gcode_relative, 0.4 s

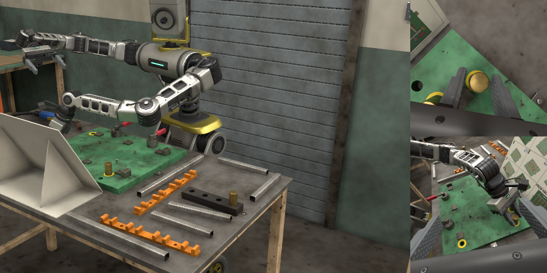R 437 -270 303, 2 91 -42, 100 -2 0, 110. L 540 -139 52, 33 -38 -87, -76 -65 0, 35. Base. Camera 1321 1393 726, -68 -63 -36, -69 73 2

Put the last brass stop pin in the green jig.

T2 G91 G1 X-4.6 Y21.3 Z66.6 A0.0 B0.0 C1.5 S35.5
